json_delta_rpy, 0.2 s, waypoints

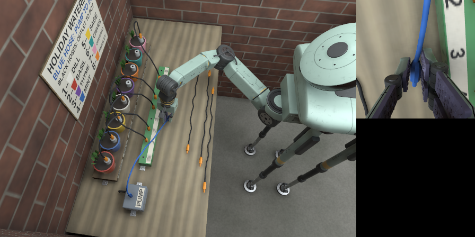R 728 82 52, 1 11 -99, 98 -19 -1, 13. Base. Camera 601 621 1131, 6 -45 -89, -99 -13 0

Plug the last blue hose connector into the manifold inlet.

{"arm": {"position": {"x": -5.5, "y": 11.0, "z": 16.5}, "rotation": {"roll": 7.0, "pitch": -1.4, "yaw": -6.9}, "grip": 0.00}, "base": {"forward": 0.0, "left": 0.2, "turn_left": 0.0}}
